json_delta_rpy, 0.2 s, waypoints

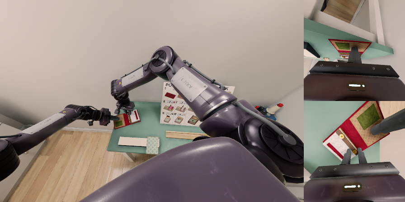R 554 -71 833, 0 0 -100, 66 75 0, 21. L 554 15 818, -11 -67 -73, 99 -16 0, 0. Base. Head -29 52. Camera 123 -35 1481, 54 -30 -79, -48 -88 0

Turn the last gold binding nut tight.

{"right": {"position": {"x": 0.2, "y": 0.4, "z": -0.3}, "rotation": {"roll": 0.0, "pitch": 0.0, "yaw": -0.3}, "grip": 0.00}, "left": {"position": {"x": -0.9, "y": 0.5, "z": -3.8}, "rotation": {"roll": 0.4, "pitch": 0.1, "yaw": 0.0}, "grip": 0.01}, "head": {"pan": 0.1, "tilt": 0.0}}
